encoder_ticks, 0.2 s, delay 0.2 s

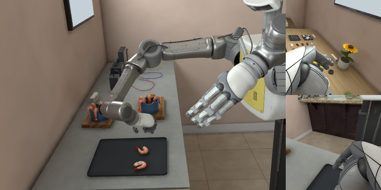R joints 90 27 -111 65 -61 105 59, 541 -159 102, 2 -58 -82, -100 0 -2, 38, tips 12 13 134, 16 88 135, 7 47 80, -11 43 71. L joints 89 128 -65 133 -100 59 -63, 461 416 446, 65 -38 -65, -49 -87 3, 104, tips 9 10 133, 25 -112 135, 6 -113 135, -11 -113 131. Torso joints 713. Camera 675 1113 756, -10 -93 -36, -99 13 -7
3074,2353,785,2784,1354,3246,2725,38,12,13,134,16,88,135,7,47,80,-11,43,71,3063,3506,1309,3566,911,2719,1327,104,9,10,133,25,-112,135,6,-113,135,-11,-113,131,713

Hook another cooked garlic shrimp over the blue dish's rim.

3043,2226,722,2599,1413,3258,2690,38,12,13,134,16,87,135,7,47,80,-11,43,71,3064,3504,1311,3566,913,2721,1328,104,9,10,133,25,-112,135,6,-113,135,-11,-113,131,712
